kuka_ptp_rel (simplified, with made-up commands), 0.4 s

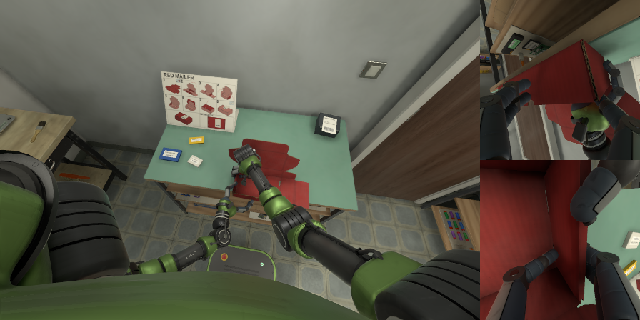R joints -34 21 59 -14 -87 -52, 509 90 27, 6 42 -91, 1 91 42, 9, tips 0 -11 145, 12 14 145, -12 15 146. L joints -46 -24 84 -106 -54 4, 402 50 61, 78 -49 -39, 62 72 31, 96, tips 0 60 144, 12 -53 147, -12 -53 147. Torso joints 796. Base. Camera 93 11 935, 49 8 -87, 17 -99 0

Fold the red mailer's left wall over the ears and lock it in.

R: PTP_REL {A1 0.01, A2 -0.02, A3 0.07, A4 0.01, A5 -0.03, A6 -0.02}
R: GRIP(0.0)
R: SET_thumb({thumb_x 0.0, thumb_y 1.3, thumb_z -0.5})
R: SET_middle({middle_x 0.0, middle_y -0.4, middle_z 0.3})
L: PTP_REL {A1 0.37, A2 -0.06, A3 0.17, A4 -0.17, A5 0.34, A6 -0.04}
L: GRIP(79.0)
L: SET_thumb({thumb_x 0.0, thumb_y -4.5, thumb_z 0.3})
